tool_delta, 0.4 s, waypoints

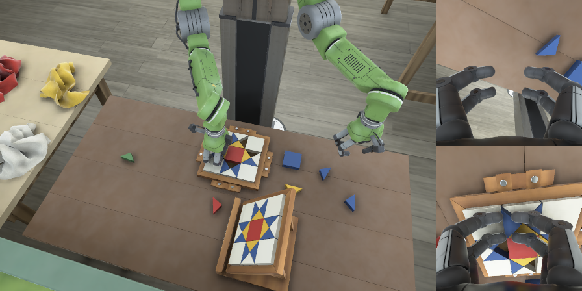R -42 888 531, 0 100 1, 35 -1 93, 11, tips 19 -16 131, 18 11 131, -18 11 131, -18 -12 132. L 395 835 510, 0 100 0, -99 0 -12, 39, tips 18 27 131, 18 -28 131, -18 -28 130, -18 28 131. Base. Camera 914, -4 84 54, 100 4 0

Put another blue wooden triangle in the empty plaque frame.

R500501501500500500489t500502499i500495497m500495497r500507496 L510502501500500503501t500500500i500500500m500500500r500500500 B500500500
